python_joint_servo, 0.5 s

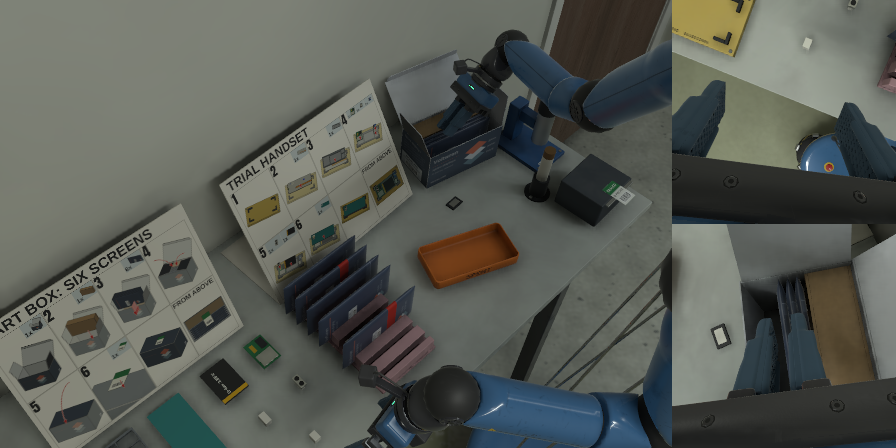R joints 52 26 52 41 -89 74, 484 -490 132, 43 51 -75, 77 -64 0, 14. L joints 18 -16 127 8 -83 146, 419 292 230, 47 0 -88, -26 -96 -14, 94. Torso joints 845. Base. Camera 311 774 1390, 20 -58 -79, -94 -33 0
right.servo_j([0.899, 0.455, 0.910, 0.711, -1.551, 1.285])
right.gripper.move(0.014)
left.servo_j([0.316, -0.282, 2.210, 0.148, -1.455, 2.545])
left.gripper.move(0.094)
torso.move(0.845)
base.move(0.000, 0.000, 0.000)

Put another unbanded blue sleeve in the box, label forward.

right.servo_j([0.861, 0.365, 1.183, 0.719, -1.669, 1.426])
left.servo_j([0.322, -0.283, 2.209, 0.152, -1.455, 2.540])
